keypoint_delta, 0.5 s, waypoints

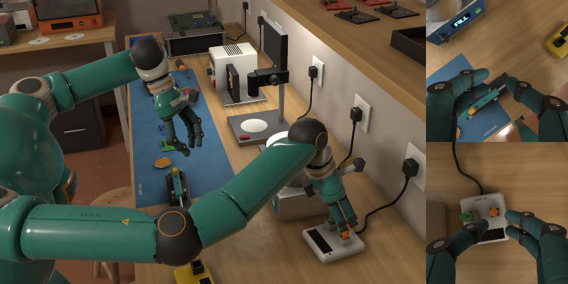R 229 638 689, 36 93 8, 21 0 -98, 21, tips 0 -20 146, 12 18 147, -12 18 147. L -93 544 860, 32 93 -17, -47 0 -88, 21, tips 0 20 146, 12 -18 147, -12 -18 147. Camera 747, -4 53 85, 100 7 0

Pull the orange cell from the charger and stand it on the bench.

R514537510501500496499500505t500500500i500500500m500500500 L500500500t500500500i500500500m500500500
